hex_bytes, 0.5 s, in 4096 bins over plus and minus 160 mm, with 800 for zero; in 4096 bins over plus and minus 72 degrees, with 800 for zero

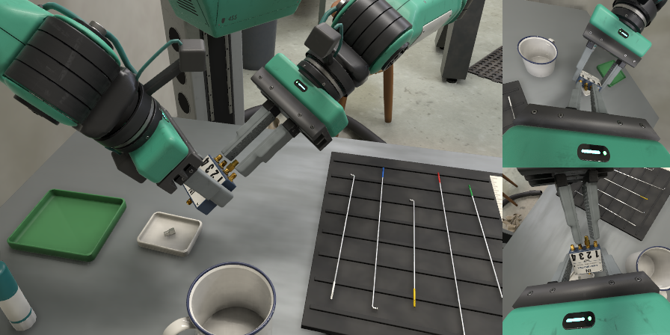R -56 337 393, 51 82 26, 46 0 -89, 54. L -19 313 404, -73 56 -38, -60 -26 76, 18. Camera 447, -1 63 78, 100 2 0

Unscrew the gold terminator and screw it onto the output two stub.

8008008008008008009928058027F67FE8027F0FFB
